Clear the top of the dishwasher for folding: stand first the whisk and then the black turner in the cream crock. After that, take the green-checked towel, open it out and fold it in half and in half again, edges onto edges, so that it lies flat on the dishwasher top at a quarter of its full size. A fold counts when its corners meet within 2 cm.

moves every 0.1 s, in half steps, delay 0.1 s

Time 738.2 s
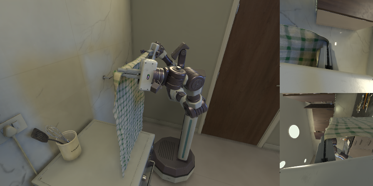C529 R511541444462486409471596497002e544557573 L476537358403481485518402510002e574600393

L505498503
L505500505
hold
hold
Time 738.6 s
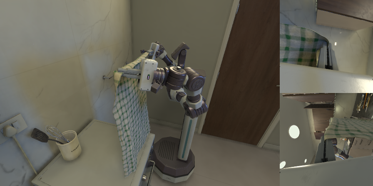C529 R512541443462486409472596497002e544557573 L477538358403481485518402510002e574600393

hold
hold
hold
hold
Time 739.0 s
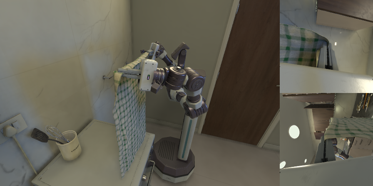C529 R512541443462486409472596497002e544557573 L477538358403481485518402510002e574601393

hold
hold
hold
hold
